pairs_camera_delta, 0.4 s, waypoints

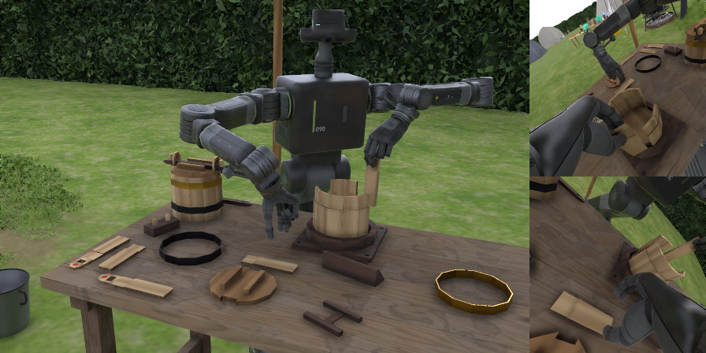R 33 142 1309, 3 98 21, 48 -20 85, 54, tips 15 12 124, 23 81 125, 6 81 126, -10 40 66, -21 39 59. L 318 -44 1464, -18 89 41, 72 -17 68, 4, tips 15 -38 125, 24 -57 125, 6 -56 125, -10 -43 56, -22 -42 51. Base. Camera 638, 0 -95 -31

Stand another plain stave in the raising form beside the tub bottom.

R: position x=-18 y=+26 z=+3 rotation rx=+5.6 ry=-4.1 rz=+1.2 thumb thumb_x=+0 thumb_y=+0 thumb_z=+0 index index_x=+0 index_y=+0 index_z=+0 middle middle_x=+0 middle_y=+0 middle_z=+0 ring ring_x=+0 ring_y=+0 ring_z=+0 little little_x=+0 little_y=+1 little_z=-1 | L: position x=-10 y=+8 z=+20 rotation rx=-1.5 ry=+6.5 rz=+2.9 grip=-4 thumb thumb_x=+1 thumb_y=-13 thumb_z=-4 index index_x=-1 index_y=+5 index_z=-2 middle middle_x=+0 middle_y=+5 middle_z=-2 ring ring_x=+0 ring_y=+1 ring_z=+0 little little_x=+0 little_y=+0 little_z=+0 | base forward=+0 left=+0 turn_left=+0.0
